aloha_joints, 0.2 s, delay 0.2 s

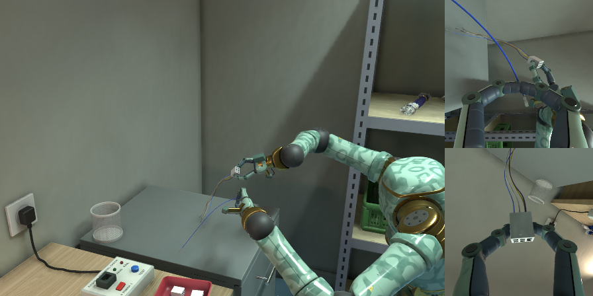R joints 117 32 -88 110 36 -83 -40, 560 -56 209, 93 -4 -37, -16 85 -50, 14, tips 0 -10 95, 0 15 96. L joints 69 43 -38 101 -74 38 -45, 537 60 181, 46 -89 -6, -15 -14 98, 0, tips 0 5 85, 0 -3 85. Torso joints 130. Camera 379 1049 689, 19 -92 -34, -98 -20 1
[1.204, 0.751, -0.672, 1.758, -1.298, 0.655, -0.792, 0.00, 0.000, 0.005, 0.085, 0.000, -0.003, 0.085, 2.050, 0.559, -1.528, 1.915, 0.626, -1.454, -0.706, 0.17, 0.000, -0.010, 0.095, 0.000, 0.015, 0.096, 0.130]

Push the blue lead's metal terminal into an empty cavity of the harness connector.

[1.058, 0.739, -0.564, 1.844, -1.247, 0.446, -0.778, 0.00, 0.000, 0.002, 0.083, 0.000, 0.002, 0.082, 1.986, 0.515, -1.386, 1.943, 0.576, -1.545, -0.350, 0.00, 0.000, 0.018, 0.074, 0.000, -0.026, 0.052, 0.130]
